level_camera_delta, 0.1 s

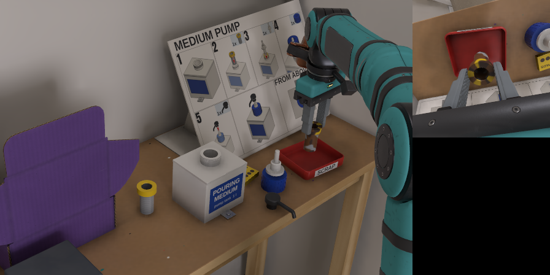R 272 735 1206, 0 100 0, -73 0 -68, 38. Camera 1639, 3 54 84, 100 -5 0

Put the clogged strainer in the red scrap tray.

R503512498500500500490
